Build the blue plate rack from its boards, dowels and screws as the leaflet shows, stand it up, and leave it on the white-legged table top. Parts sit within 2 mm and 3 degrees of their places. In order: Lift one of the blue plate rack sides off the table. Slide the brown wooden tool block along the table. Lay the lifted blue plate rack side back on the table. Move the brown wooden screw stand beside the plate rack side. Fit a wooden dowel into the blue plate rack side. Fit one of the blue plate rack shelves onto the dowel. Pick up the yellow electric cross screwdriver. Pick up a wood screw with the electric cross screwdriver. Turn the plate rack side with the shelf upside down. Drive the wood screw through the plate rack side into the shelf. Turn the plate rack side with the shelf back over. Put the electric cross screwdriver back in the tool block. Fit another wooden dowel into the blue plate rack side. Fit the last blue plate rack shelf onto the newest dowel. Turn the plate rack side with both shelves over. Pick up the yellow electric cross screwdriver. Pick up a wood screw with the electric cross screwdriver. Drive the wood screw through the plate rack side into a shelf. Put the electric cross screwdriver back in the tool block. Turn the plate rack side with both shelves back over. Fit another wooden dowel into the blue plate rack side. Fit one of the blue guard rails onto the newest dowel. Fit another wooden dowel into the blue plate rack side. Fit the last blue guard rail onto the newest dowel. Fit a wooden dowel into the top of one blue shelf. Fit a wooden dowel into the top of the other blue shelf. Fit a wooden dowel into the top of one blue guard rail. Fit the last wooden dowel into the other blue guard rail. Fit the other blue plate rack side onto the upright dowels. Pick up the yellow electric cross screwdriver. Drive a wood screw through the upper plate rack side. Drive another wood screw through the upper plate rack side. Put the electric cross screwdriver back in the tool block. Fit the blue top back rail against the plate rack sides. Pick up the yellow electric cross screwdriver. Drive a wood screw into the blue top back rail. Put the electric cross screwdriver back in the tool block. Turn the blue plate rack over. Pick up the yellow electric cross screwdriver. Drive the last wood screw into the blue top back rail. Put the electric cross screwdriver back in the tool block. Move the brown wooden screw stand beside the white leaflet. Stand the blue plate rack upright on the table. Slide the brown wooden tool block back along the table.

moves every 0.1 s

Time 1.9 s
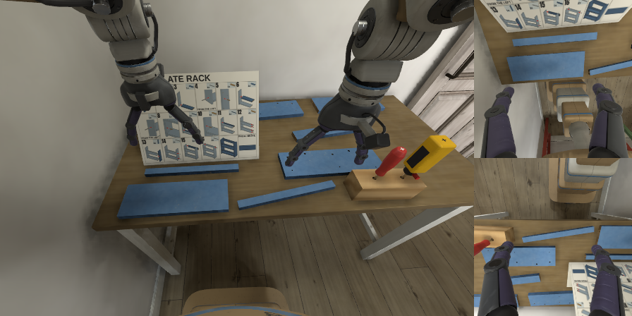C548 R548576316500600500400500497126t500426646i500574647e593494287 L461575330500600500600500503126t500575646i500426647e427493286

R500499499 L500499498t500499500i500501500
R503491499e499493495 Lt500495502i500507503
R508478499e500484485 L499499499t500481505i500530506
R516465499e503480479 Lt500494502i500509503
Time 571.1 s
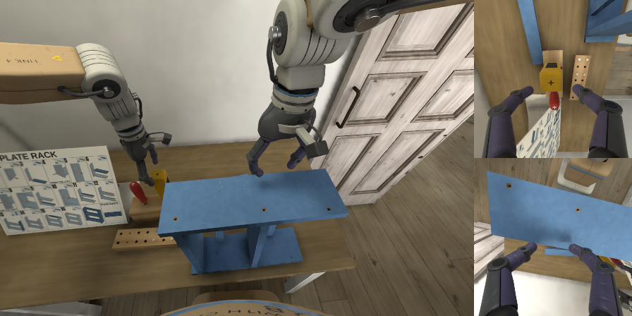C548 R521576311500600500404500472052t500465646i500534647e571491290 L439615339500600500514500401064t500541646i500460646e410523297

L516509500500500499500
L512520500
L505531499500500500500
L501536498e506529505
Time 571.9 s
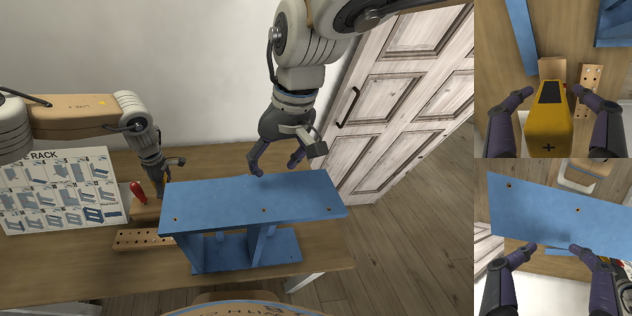C548 R521576311500600500404500472052t500465646i500534647e571491290 L443639339500600499514499401064t500541646i500460646e415541300

L500514498
L500507499
hold
hold
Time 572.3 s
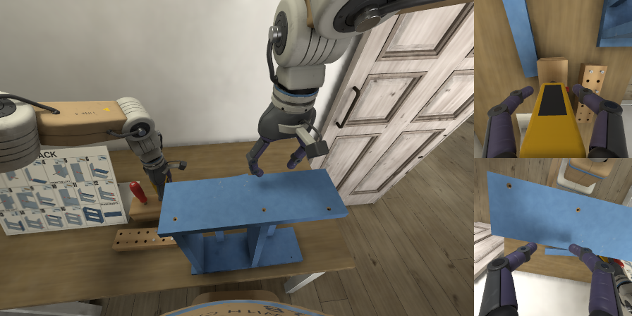C548 R521576311500600500404500472052t500465646i500534647e571491290 L443642339500600500514500401064t500541646i500460646e416544300

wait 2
Lt500495500i500505500
hold
Lt500495500i500505500
Lt500495500i500505500
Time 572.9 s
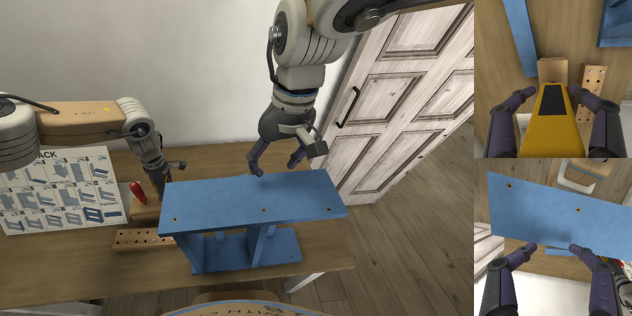C548 R521576311500600500404500472052t500465646i500534647e571491290 L443642339501600500514500401055t500536646i500464646e416544300

Lt500495500i500505500
Lt500495500i500505500
Lt500495500i500505500
Lt500495500i500505500
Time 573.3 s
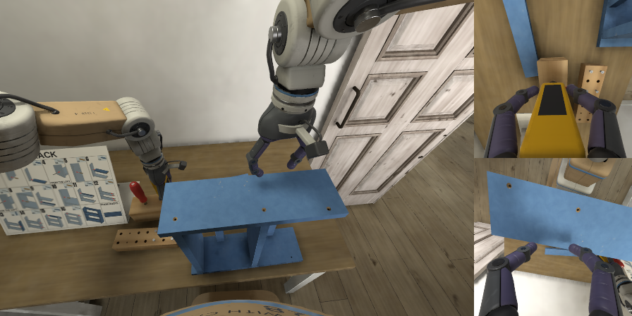C548 R521576311500600500404500472052t500465646i500534647e571491290 L443642339501600500514500401043t500529646i500470646e416544300

Lt500495500i500505500
Lt500499500i500500501
Lt500485496i500521494
Lt500471488i500540481
Lt500462480i500552468
hold
Lt500462480i500552468
Li500552467
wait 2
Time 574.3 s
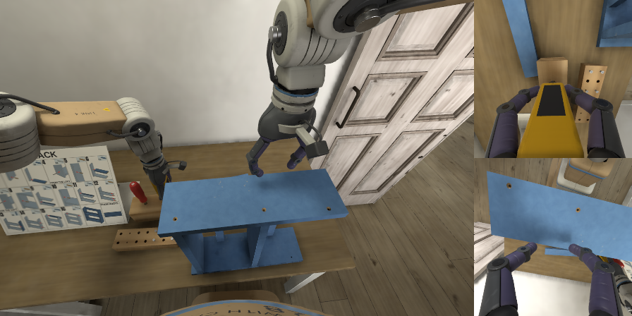C548 R521576311500600500404500472052t500465646i500534647e571491290 L443642339501600500514500401035t500525645i500474646e416544300

hold
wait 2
L500497498
hold
hold
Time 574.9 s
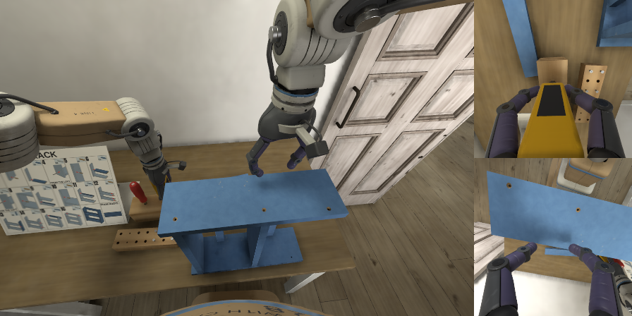C548 R521576311500600500404500472052t500465646i500534647e571491290 L443642339501600500514500401035t500525645i500474646e416544300

hold
L501491498
L501484498
L500479499
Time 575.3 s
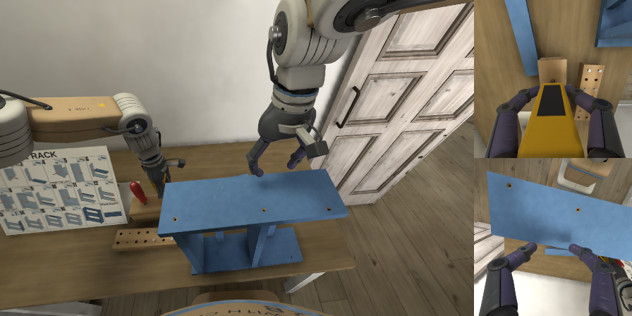C548 R521576311500600500404500472052t500465646i500534647e571491290 L443639339501600500514500401035t500525645i500474646e415542300

L500476498
L501472498
L501468499
L501467499
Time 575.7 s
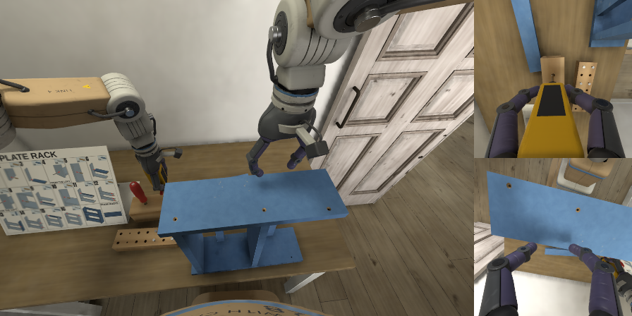C548 R521576311500600500404500472052t500465646i500534647e571491290 L443626339501600500514500401035t500525645i500474646e412536300

L500469496500502500500
L494484483500513500500
L488498469500526500500e477492491
L483507458499537500500e469494487
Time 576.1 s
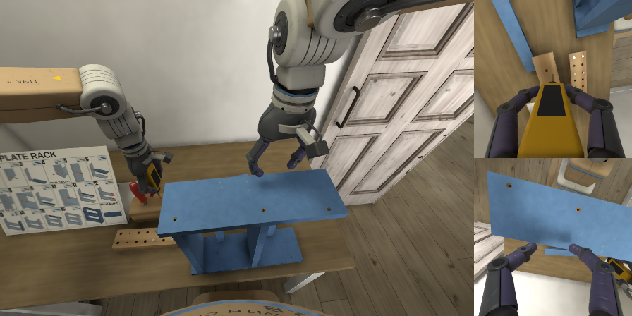C548 R521576311500600500404500472052t500465646i500534647e571491290 L439622330501600501487501401035t500525645i500474646e405530297

L480509450499543500500e467497484
L481507454500540500500e471499484
L485506461500533500500e479500487
L493502478499519500500
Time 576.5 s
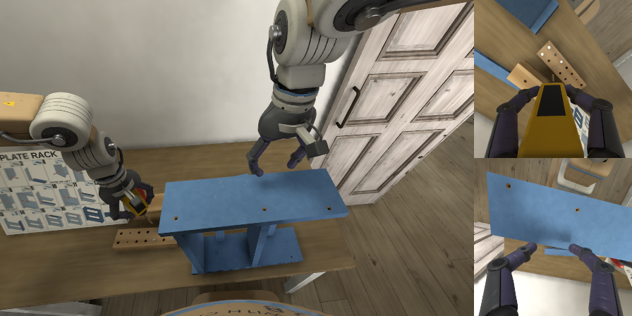C548 R521576311500600500404500472052t500465646i500534647e572492290 L432626313501600500438501422035t500525645i500474646e392529290

hold
hold
hold
hold
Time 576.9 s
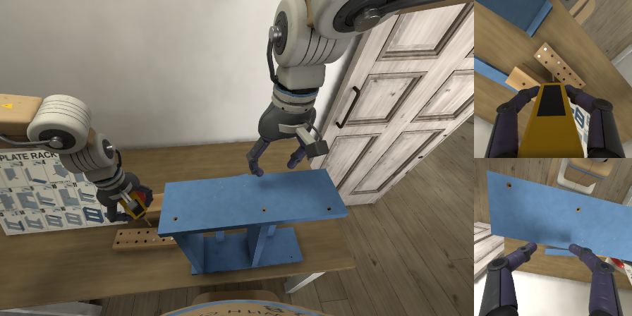C548 R521576311500600500404500472052t500465646i500534647e571492290 L432626312501600499436500423035t500525645i500474646e391529289

hold
L503501497
L506505496
L507507495
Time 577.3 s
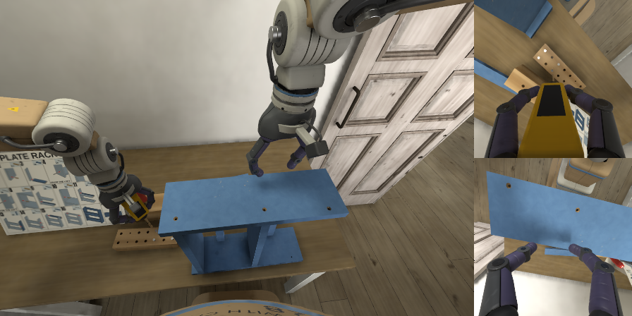C548 R521576311500600500404500472052t500465646i500534647e572491290 L433628312501600499436500423035t500525645i500474646e392530290

L507507495
hold
L502499498
hold
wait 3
